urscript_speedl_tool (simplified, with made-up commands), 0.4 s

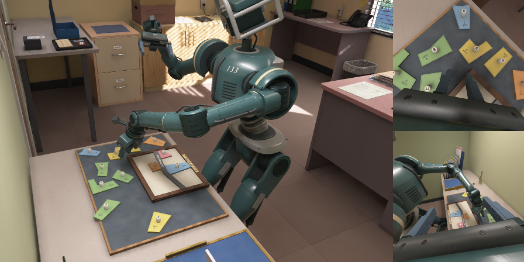R -149 405 1401, 22 35 -91, -95 -15 -28, 110. L -266 762 1187, -37 90 24, 53 -1 85, 34. Base. Camera 838, 2 48 88, 100 -4 0

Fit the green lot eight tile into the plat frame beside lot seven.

right: speedl(in_tool([0.000, 0.000, 0.000, 0.00, 0.00, 0.00]), a=5)
right: rq_move(0)
left: speedl(in_tool([0.093, -0.153, 0.052, 0.16, 0.04, -0.27]), a=5)
left: rq_move(177)
set_base([0.000, 0.000, 0.000])
